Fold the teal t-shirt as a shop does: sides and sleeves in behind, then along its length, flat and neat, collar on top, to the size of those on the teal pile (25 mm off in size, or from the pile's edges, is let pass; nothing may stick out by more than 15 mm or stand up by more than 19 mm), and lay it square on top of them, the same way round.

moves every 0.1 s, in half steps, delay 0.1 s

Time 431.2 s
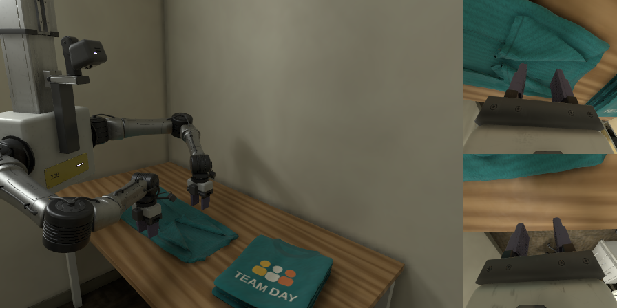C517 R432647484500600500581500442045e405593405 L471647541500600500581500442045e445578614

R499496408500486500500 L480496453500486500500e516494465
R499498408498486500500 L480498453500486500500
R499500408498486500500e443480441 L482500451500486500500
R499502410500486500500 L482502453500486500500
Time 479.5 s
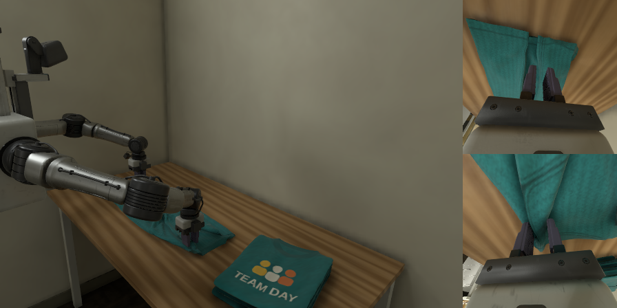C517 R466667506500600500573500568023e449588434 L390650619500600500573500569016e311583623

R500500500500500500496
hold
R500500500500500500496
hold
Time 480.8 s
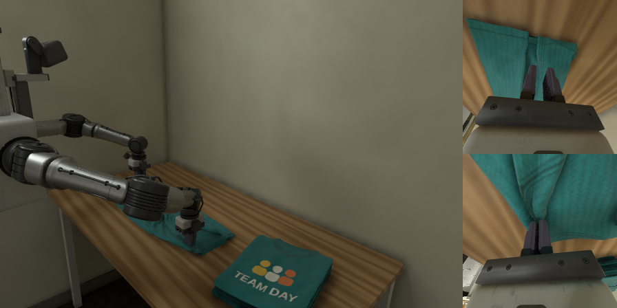C517 R466667506500600500573500568003e449588434 L390650619500600500573500569016e311583623

R498496492500502500505
R499492484500506500500
R497490476500510500500
R497488472500512500500
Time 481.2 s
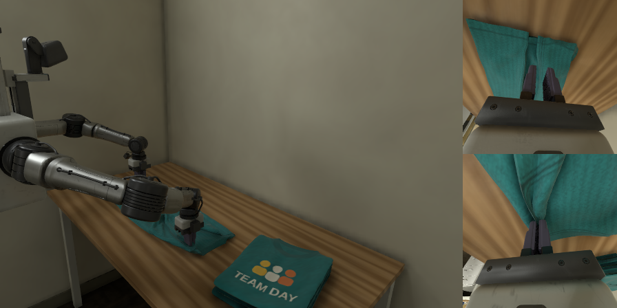C517 R466666503500600500576500565003e448587430 L390650619500600500573500569016e311583623

R496490470500512500500
R496492470500514500500
R496496468500516500500
R498500468500516500500
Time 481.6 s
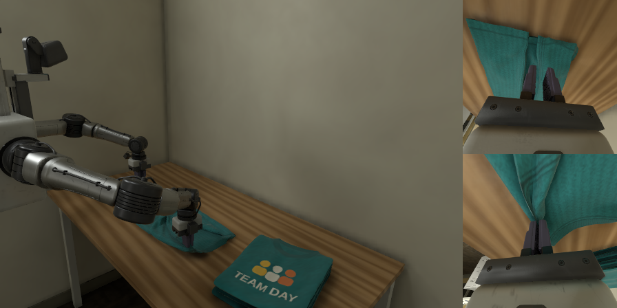C517 R465664497500600500582500557003e445585424 L390650619500600500573500569016e311583623

R500502468500516500500
R502506470500516500500
R504508470500516500500
R506512470500516500500
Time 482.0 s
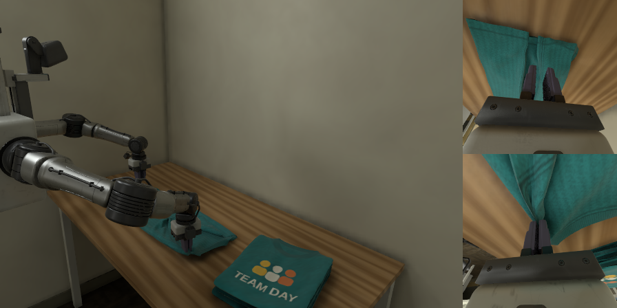C517 R465665490500600500588500548003e443584420 L390650619500600500573500569016e311583623

R505512474500516500500
R505510480500512500500
R505506488
R502502494500502500500
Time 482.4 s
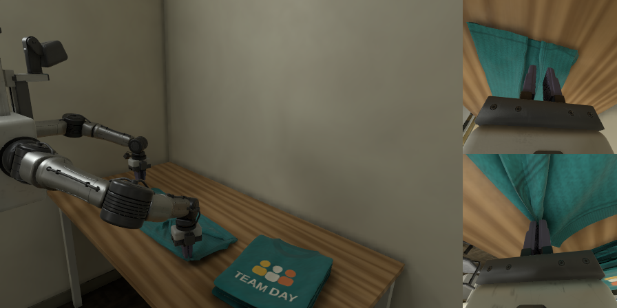C517 R466667486500600500592500540003e442584417 L389650619500600500573500569016e311583623

hold
R500500500
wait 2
R500500498500498500500
R498502498500492500500
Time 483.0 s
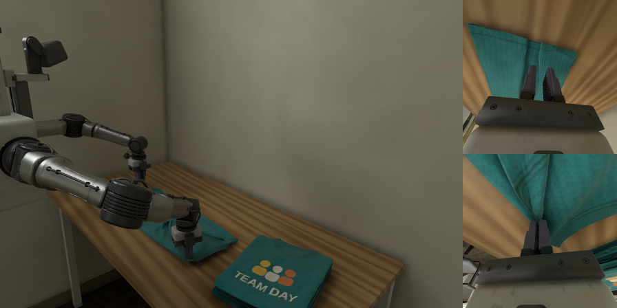C517 R466667486500600500591500540003e442583417 L390650619500600500573500569016e311583623

R494504494500482500500
R492504492500472500500
R491506490500466500500
R491506490498464500500
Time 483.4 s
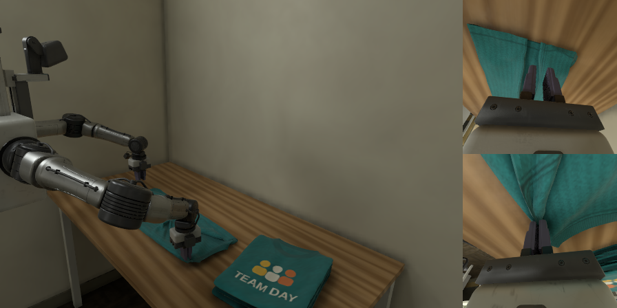C517 R465668485500600501583500556003e441583416 L390650619500600500573500569016e311583623

R491506490498464500500
R492506492500464500500
R491506490500464500500
R491506490500466500500
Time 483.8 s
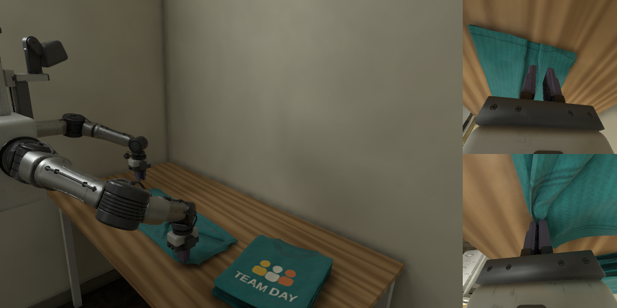C517 R463669483500600500565500576003e440583415 L390650619500600500573500569016e311583623

R490506491500472500500
R494504494500480500519
R498502496500490500500
hold
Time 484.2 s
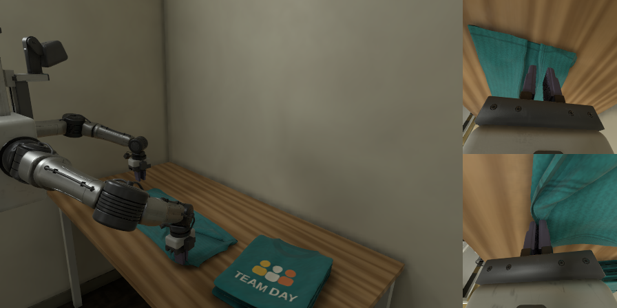C517 R461670481500600501553500585003e439583414 L390650619500600500573500569016e311583623

hold
hold
hold
hold
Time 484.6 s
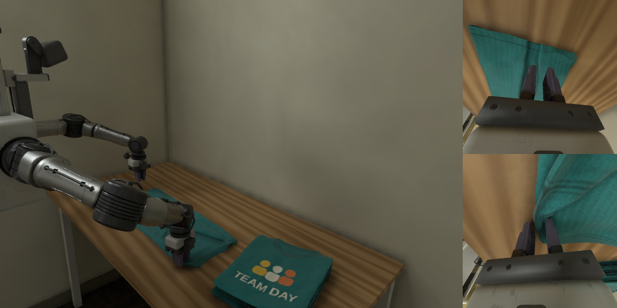C517 R461670481500600500553500585022e439583414 L390650619500600500573500569016e311583623

R500494500
R500488500500502500500
R500476502500508500500
R500464504500512500500
R500452506500514500500
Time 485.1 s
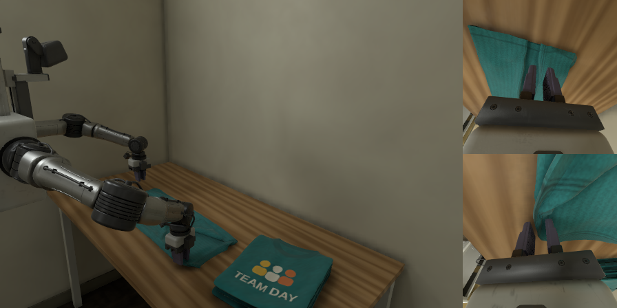C517 R462666481500600500556500583022e439582412 L390650619500600500573500569016e311583623

R500448506500516500500
R499446510500516500500
R499446514500516500500
R499448516500516500500
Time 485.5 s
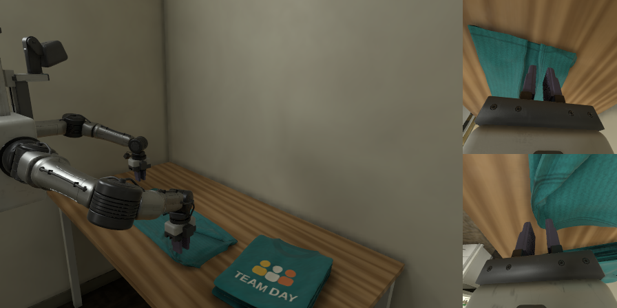C517 R461655483500600500565500576022e437580410 L390650619500600500573500569016e311583623

R499452516500516500500
R499464512500512500500
R499476510500508500500
R500488506
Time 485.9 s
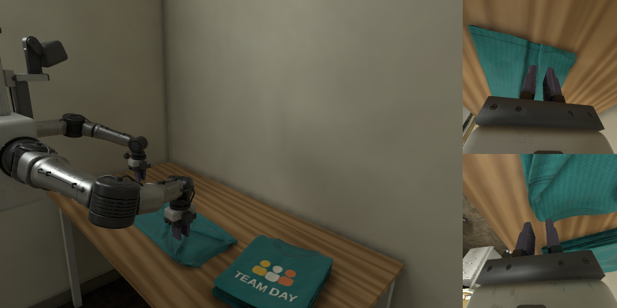C517 R461646486501600500572499569022e437579411 L390650619500600500573500569016e311583623

hold
hold
R496506500500500500528
R492512502
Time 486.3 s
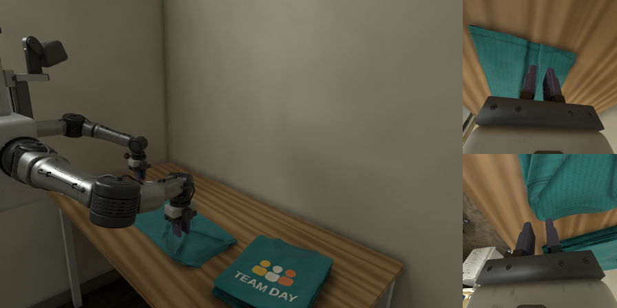C517 R461646487500600500573499569022e438579411 L390650619500600500573500569016e311583623

R484522505
R478530507
R476536509
R476536509
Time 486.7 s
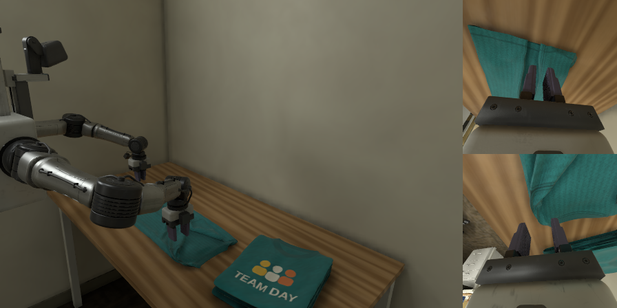C517 R458650488500600500573499569048e438580412 L390650619500600500573500569016e311583623

R476536507
R476534507
R482526505
R490516503
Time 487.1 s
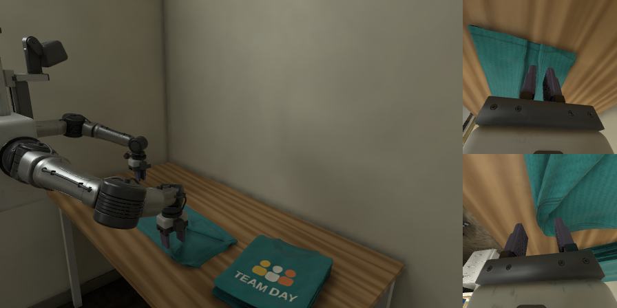C517 R452658489500600500573499569050e440582414 L389650619500600500573500569016e311583623

hold
R498502500
hold
hold
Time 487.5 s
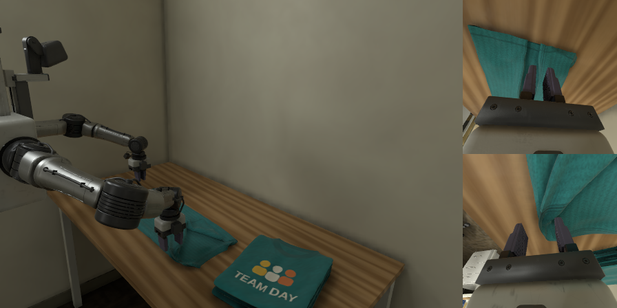C517 R452659489500600500573500569050e440582414 L390650619500600500573500569016e311583623

R500500502500506500500
R498500506500514500500
R493502510500524500500
R491504514500532500500
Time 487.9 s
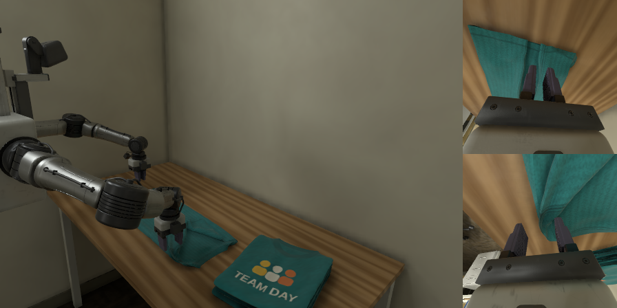C517 R451659490500600500579499561050e440583415 L390650619500600500573500569016e311583623

R489504513500536500500
R489504513500536502500
R493504510500528502500
R496502506500518500500
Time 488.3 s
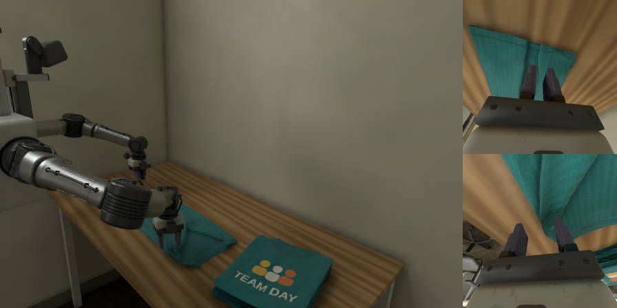C517 R449660493500600500592500540050e442584417 L390650619500600500573500569016e311583623

R498500504500510500500
hold
R500500500500500500500
hold
R500502500500500500496
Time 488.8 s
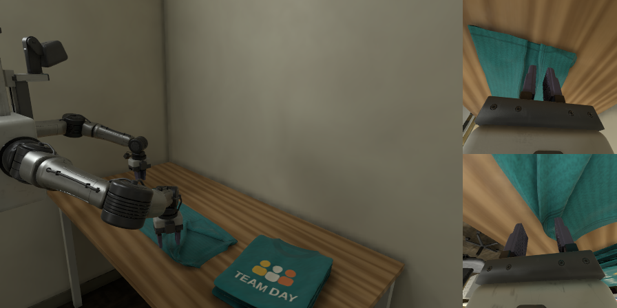C517 R449660494500600500593500536050e442584418 L390650619500600500573500569016e311583623

R500506500
R502510502
R504518506
R504524508500500500496
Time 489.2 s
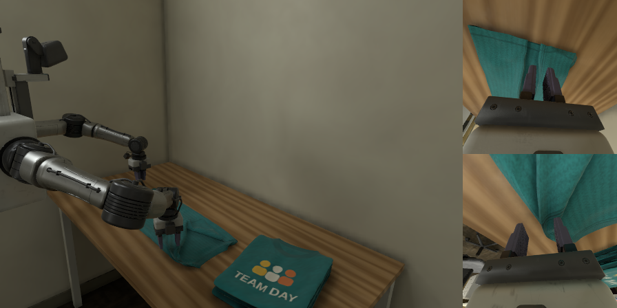C517 R449662494500600500593500536046e442585419 L390650619500600500573500569016e311583623

R504528508500500500496
R504526506500500500496
R502520504500500500496
R502514504500500498496
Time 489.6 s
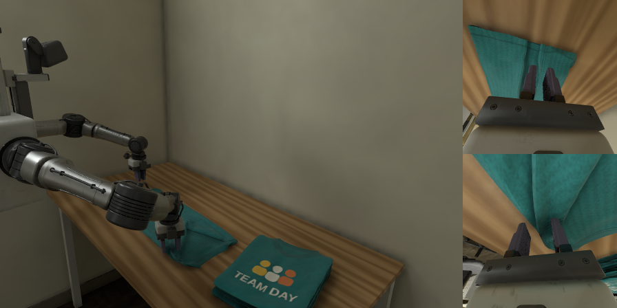C517 R450668495500600500593500536038e444587422 L390650619500600500573500569016e311583623

R502506502500500498496
R500502500500500500500
hold
R500500500500500500496
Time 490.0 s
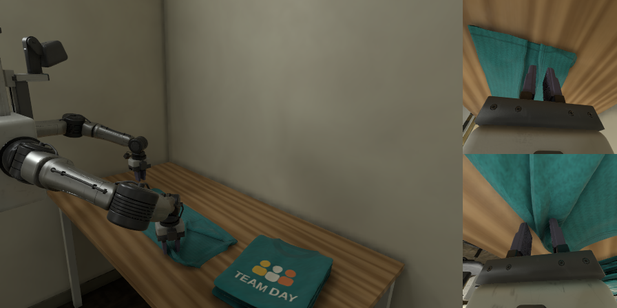C517 R450669496500600500593500536034e444587422 L390650619500600500573500569016e311583623

hold
R500500500500500500496
hold
R500500500500500500496
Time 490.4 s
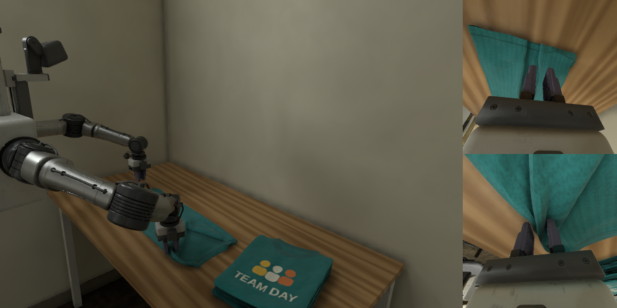C517 R450669496500600500593500536022e444587422 L390650619500600500573500569016e311583623

hold
R500500500500500500496
hold
R500500500500500500496
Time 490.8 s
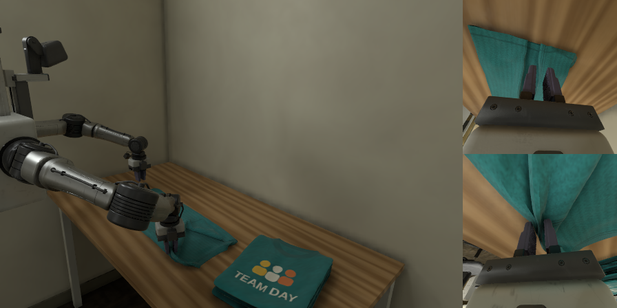C517 R450669496500600500593500536014e444587422 L390650619500600500573500569016e311583623

hold
R500500500500500500496
hold
R500500500500500500497
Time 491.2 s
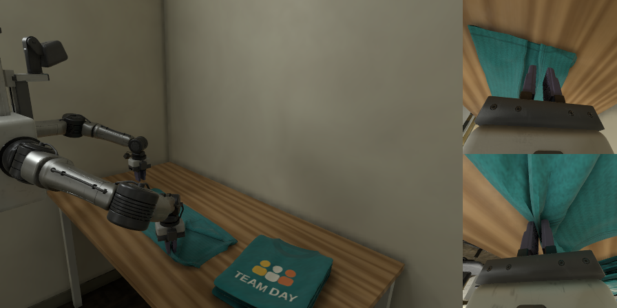C517 R450669496500600500593500536006e444587422 L390650619500600500573500569016e311583623

hold
R500500500500500500497
hold
hold
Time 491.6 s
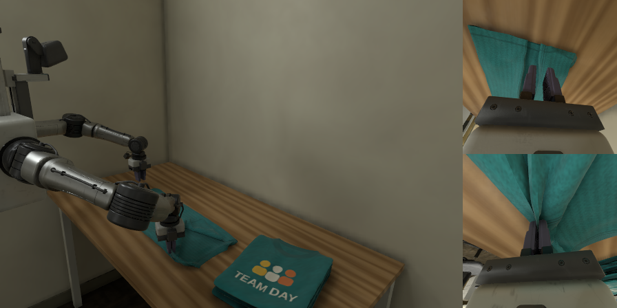C517 R450669496500600500593500536003e444587422 L390650619500600500573500569016e311583623

hold
hold
R500500500500500500505
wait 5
R502498500500502500500
R506496500500506500500
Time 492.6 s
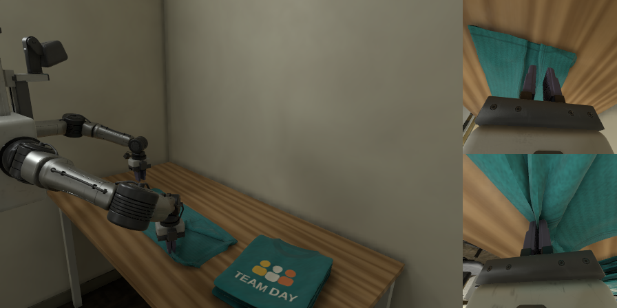C517 R450669496500600500593500536004e444587422 L390650619500600500573500569016e311583623

R512492501500512500500
R518488501500516500500
R524486503500520500500
R526488501500522500500
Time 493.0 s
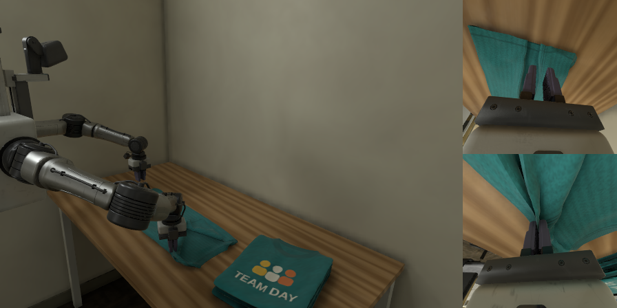C517 R453667496500600500596500527004e444587422 L389650619500600500573500569016e311583623

R528490501500524500500
R530494502500526500500
R530498502500528500500
R528502499500526498500
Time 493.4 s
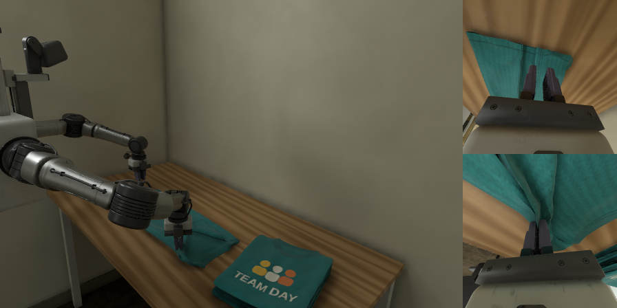C517 R459665496500600500600500510003e444587423 L389650619500600500573500569016e311583623

R528506497500526498500
R528508495500526500500
R526510495500526500500
R526512493500526500500
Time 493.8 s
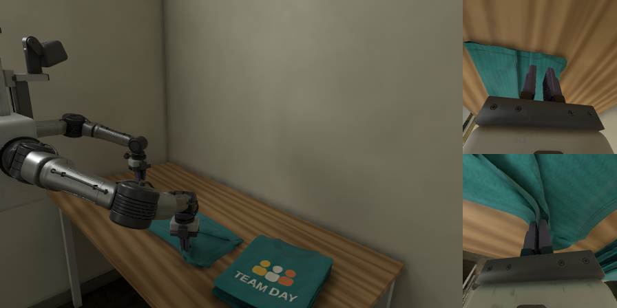C517 R465666496500600500600500491003e445587424 L389650619500600500573500569016e311583623

R524514493500524500500
R520512493500520500500e504496506
R514510495500516500500
R510506497500510500500
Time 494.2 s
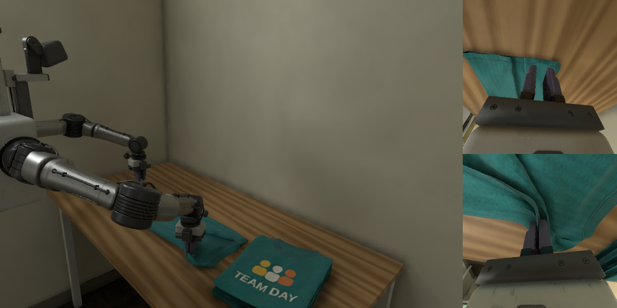C517 R469669495500600500597500475003e445587425 L389650619500600500573500569016e311583623

hold
hold
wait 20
R500502500500502500514
hold
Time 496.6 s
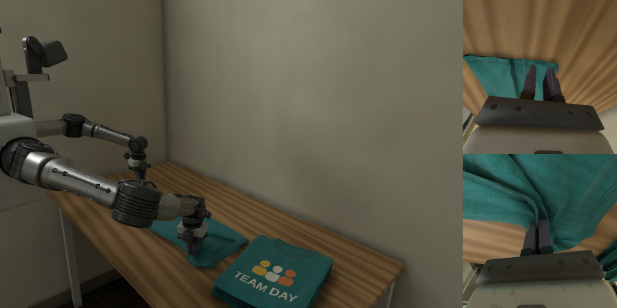C517 R470669495500600500596500471004e445587425 L390650619500600500573500569016e311583623

hold
hold
hold
hold
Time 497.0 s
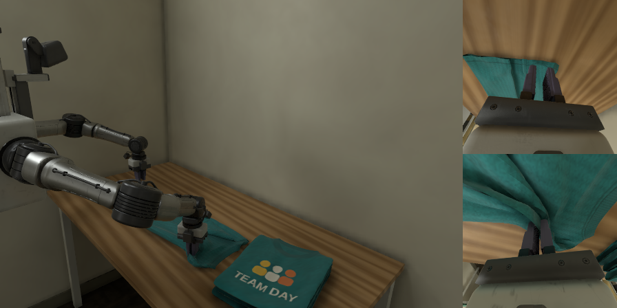C517 R470669494500600500596500471017e445587425 L390650619500600500573500569016e311583623

hold
R500498498
R500494496
R500492496
hold
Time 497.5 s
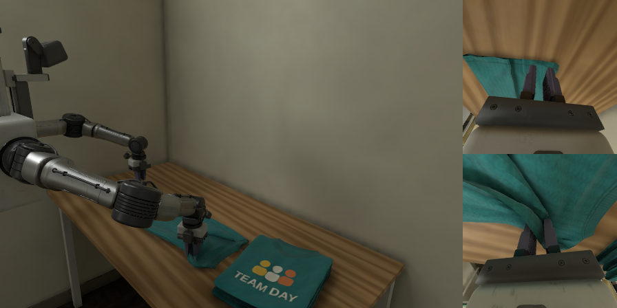C517 R470669494500600500596500471018e445587424 L390650619500600500573500569016e311583623

hold
R500500502500498500500
R498498502500494500500
R496494502500490500500
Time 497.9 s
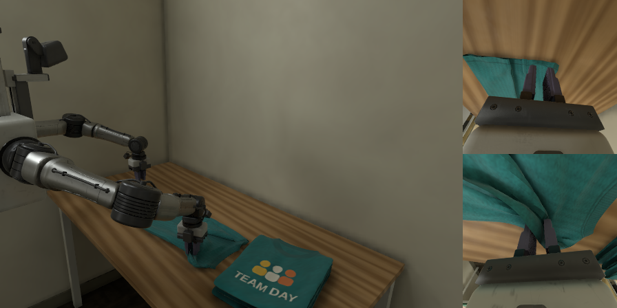C517 R470668494500600500596500474018e445587424 L390650619500600500573500569016e311583623

R496496500500492500500
R498498500
hold
R500500500500500500496
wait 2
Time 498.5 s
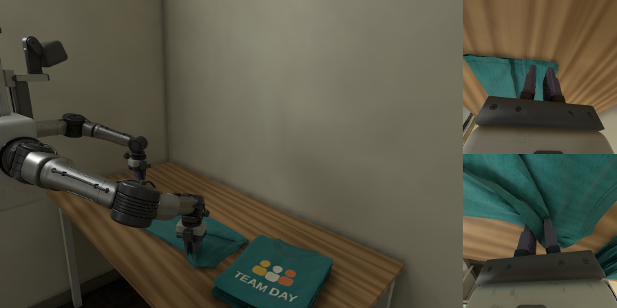C517 R469668494500600500597500476018e445587424 L390650619500600500573500569016e311583623

hold
hold
R500500500500500500496
hold
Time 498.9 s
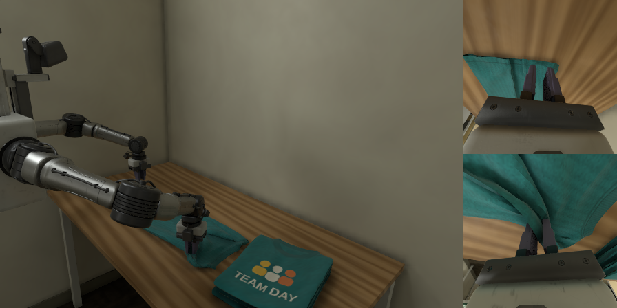C517 R469668494500600500597500476009e445587424 L390650619500600500573500569016e311583623

R500500500500500500497
hold
R500500500500500500497
hold
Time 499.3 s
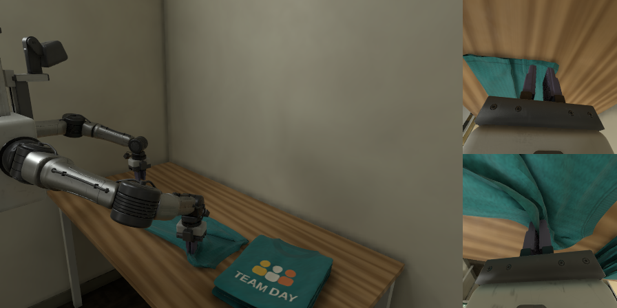C517 R469668494500600500597500476003e445587424 L390650619500600500573500569016e311583623

hold
R502500500500500498505
hold
hold
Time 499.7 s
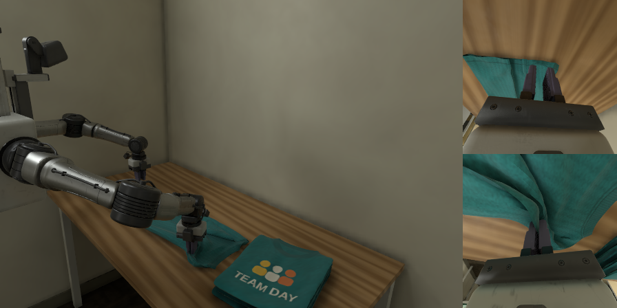C517 R469668494500600500597500476003e445587424 L390650619500600500573500569016e311583623

hold
hold
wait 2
R500494500
R500486502
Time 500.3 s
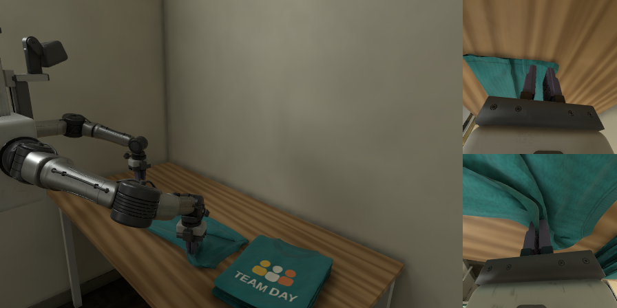C517 R469667494501600500597500476004e445587424 L389650619500600500573500569016e311583623

R502480504
R502476504
R502478504
R500484502
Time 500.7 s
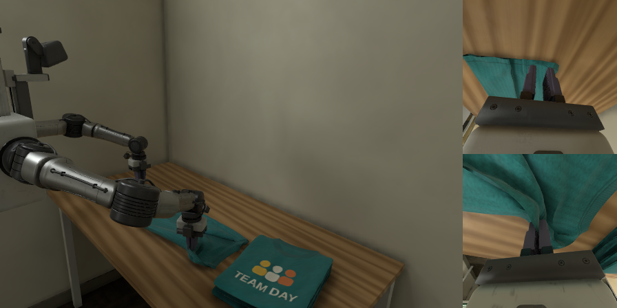C517 R470663495501600501597500476004e445586423 L390650619500600500573500569016e311583623

R500492500
hold
hold
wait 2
R502508502
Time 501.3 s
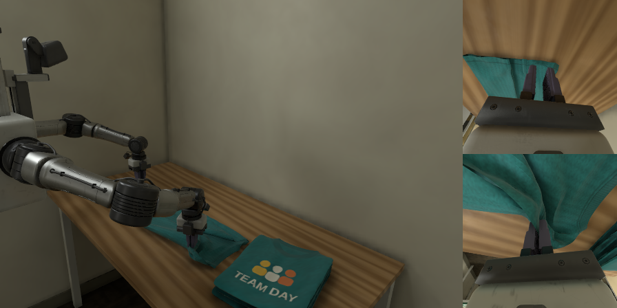C517 R470662495501600500597500476004e444585423 L390650619500600500573500569016e311583623

R506516502500498500500
R508524502500496500500
R508528502500496500500
R508526502498496500500
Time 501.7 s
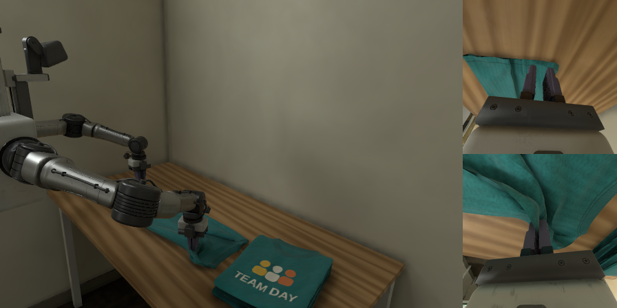C517 R471667496500600500598500479004e445587425 L390650619500600500573500569016e311583623

R506520502500496500526
R504512500
R502504498500500500500
hold
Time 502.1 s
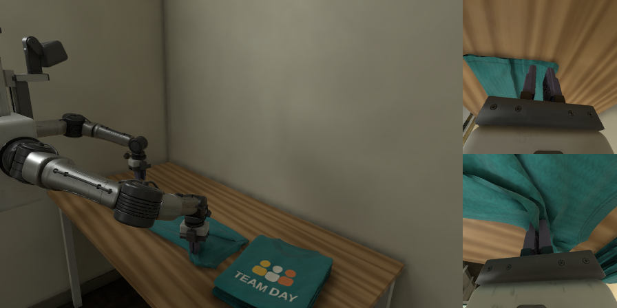C517 R472669496500600500598500480015e446588426 L390650619500600500573500569016e311583623

hold
hold
hold
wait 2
R500492500
